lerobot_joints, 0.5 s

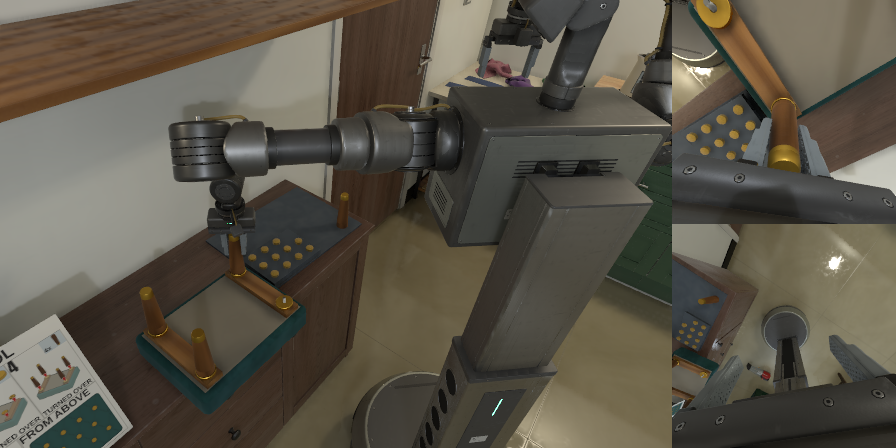R joints 159 8 -123 113 -40 55 -160, 380 -70 581, 0 0 -100, 0 -100 0, 110. L joints 67 105 -99 113 -59 -6 -85, 205 622 176, 0 0 -100, 2 100 0, 32. Torso joints 877. Base. Camera -652 525 970, 76 -14 -64, -14 -99 6
{"right_j1.pos": 159.2, "right_j2.pos": 8.3, "right_j3.pos": -122.6, "right_j4.pos": 113.3, "right_j5.pos": -40.3, "right_j6.pos": 55.0, "right_j7.pos": -159.8, "right_grip.pos": 100, "left_j1.pos": 67.2, "left_j2.pos": 104.8, "left_j3.pos": -98.9, "left_j4.pos": 113.1, "left_j5.pos": -59.1, "left_j6.pos": -6.4, "left_j7.pos": -85.0, "left_grip.pos": 29, "t1.pos": 877.0, "forward.pos": 0.0, "left.pos": 0.0, "turn_left.pos": 0.0}

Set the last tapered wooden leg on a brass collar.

{"right_j1.pos": 159.2, "right_j2.pos": 8.3, "right_j3.pos": -122.6, "right_j4.pos": 113.3, "right_j5.pos": -40.3, "right_j6.pos": 55.0, "right_j7.pos": -159.8, "right_grip.pos": 100, "left_j1.pos": 67.2, "left_j2.pos": 105.1, "left_j3.pos": -98.2, "left_j4.pos": 113.6, "left_j5.pos": -59.8, "left_j6.pos": -6.3, "left_j7.pos": -84.8, "left_grip.pos": 42, "t1.pos": 877.1, "forward.pos": 0.1, "left.pos": 0.0, "turn_left.pos": 0.0}
